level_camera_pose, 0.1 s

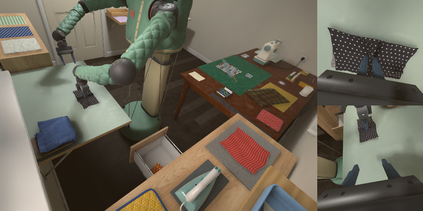R -592 734 1134, 42 73 -53, -78 0 -62, 66. L -414 850 900, 0 100 0, 62 0 -78, 14. Base. Camera 1663, 11 69 72, 99 -16 0
R352684534542573447422500438066 L396712475500600500562500422014 B500500500

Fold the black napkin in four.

R352684533 L396713475500600500562500422011
